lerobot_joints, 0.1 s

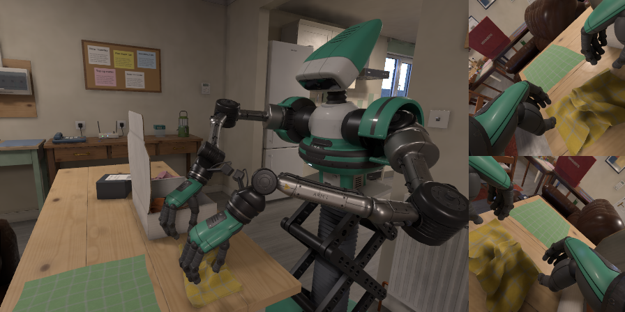R joints 105 18 -112 82 64 -49 72, 611 26 864, -1 7 -100, 98 18 1, 28, tips 15 26 124, 21 68 125, 4 68 125, -12 69 122, -27 71 109. L joints 59 45 -49 94 50 -65 27, 615 195 865, 0 -7 -100, -98 20 -1, 28, tips 15 -25 124, 21 -69 125, 4 -69 126, -13 -69 122, -28 -71 109. Torso joints 220. Base. Camera 796 638 1205, -47 -86 -21, -88 47 3
{"right_j1.pos": 105.5, "right_j2.pos": 17.7, "right_j3.pos": -112.0, "right_j4.pos": 82.4, "right_j5.pos": 63.7, "right_j6.pos": -49.1, "right_j7.pos": 71.5, "right_grip.pos": 29, "right_thumb_x.pos": 14.6, "right_thumb_y.pos": 25.5, "right_thumb_z.pos": 124.1, "right_index_x.pos": 21.1, "right_index_y.pos": 67.9, "right_index_z.pos": 125.4, "right_middle_x.pos": 4.4, "right_middle_y.pos": 68.2, "right_middle_z.pos": 125.2, "right_ring_x.pos": -12.5, "right_ring_y.pos": 68.7, "right_ring_z.pos": 121.7, "right_little_x.pos": -27.2, "right_little_y.pos": 70.7, "right_little_z.pos": 108.9, "left_j1.pos": 58.6, "left_j2.pos": 45.0, "left_j3.pos": -48.6, "left_j4.pos": 93.7, "left_j5.pos": 50.0, "left_j6.pos": -65.2, "left_j7.pos": 26.9, "left_grip.pos": 29, "left_thumb_x.pos": 15.3, "left_thumb_y.pos": -25.5, "left_thumb_z.pos": 124.4, "left_index_x.pos": 21.1, "left_index_y.pos": -68.6, "left_index_z.pos": 125.3, "left_middle_x.pos": 4.0, "left_middle_y.pos": -68.7, "left_middle_z.pos": 125.5, "left_ring_x.pos": -12.8, "left_ring_y.pos": -68.9, "left_ring_z.pos": 121.6, "left_little_x.pos": -27.7, "left_little_y.pos": -70.7, "left_little_z.pos": 108.9, "t1.pos": 219.7, "forward.pos": 0.0, "left.pos": 0.0, "turn_left.pos": 0.0}

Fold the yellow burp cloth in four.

{"right_j1.pos": 105.3, "right_j2.pos": 17.1, "right_j3.pos": -112.1, "right_j4.pos": 81.8, "right_j5.pos": 63.4, "right_j6.pos": -49.7, "right_j7.pos": 72.4, "right_grip.pos": 29, "right_thumb_x.pos": 14.2, "right_thumb_y.pos": 24.8, "right_thumb_z.pos": 124.2, "right_index_x.pos": 21.1, "right_index_y.pos": 67.9, "right_index_z.pos": 125.4, "right_middle_x.pos": 4.4, "right_middle_y.pos": 68.2, "right_middle_z.pos": 125.2, "right_ring_x.pos": -12.4, "right_ring_y.pos": 68.7, "right_ring_z.pos": 121.7, "right_little_x.pos": -27.1, "right_little_y.pos": 70.5, "right_little_z.pos": 108.7, "left_j1.pos": 58.3, "left_j2.pos": 44.9, "left_j3.pos": -48.6, "left_j4.pos": 93.8, "left_j5.pos": 48.9, "left_j6.pos": -65.5, "left_j7.pos": 28.6, "left_grip.pos": 29, "left_thumb_x.pos": 15.4, "left_thumb_y.pos": -25.4, "left_thumb_z.pos": 124.4, "left_index_x.pos": 21.1, "left_index_y.pos": -67.9, "left_index_z.pos": 125.2, "left_middle_x.pos": 4.0, "left_middle_y.pos": -68.8, "left_middle_z.pos": 125.5, "left_ring_x.pos": -12.8, "left_ring_y.pos": -69.0, "left_ring_z.pos": 121.6, "left_little_x.pos": -27.7, "left_little_y.pos": -70.9, "left_little_z.pos": 108.9, "t1.pos": 219.8, "forward.pos": 0.1, "left.pos": 0.2, "turn_left.pos": 0.0}
